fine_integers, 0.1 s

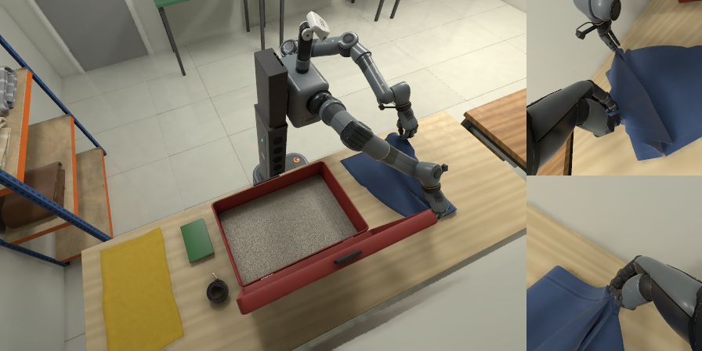R 351 -746 92, 17 2 -99, 4 -100 -1, 0, tips 16 53 118, 24 56 124, 6 58 124, -13 53 121. L 434 -377 155, 21 1 -98, -4 100 0, 0, tips 19 -46 120, 25 -63 125, 6 -60 125, -13 -54 121. Base. Camera -479 -945 1172, 16 51 -85, 93 -36 -4
35070,-74644,9154,-31155,-614,-2687,0,1608,5280,11834,2428,5559,12366,560,5829,12433,-1308,5270,12059,43398,-37662,15532,-590,29304,22,0,1855,-4619,12039,2490,-6263,12521,560,-6037,12457,-1323,-5434,12082,0,0,0

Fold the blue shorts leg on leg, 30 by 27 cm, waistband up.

34988,-74901,8828,-30967,-622,-4313,0,2104,6942,10874,2332,3990,11661,560,4916,12008,-1317,5262,12060,43122,-37791,14685,-558,28171,70,0,2101,-6737,10898,2290,-4202,11692,560,-5059,12028,-1335,-5473,12085,-7,0,-3
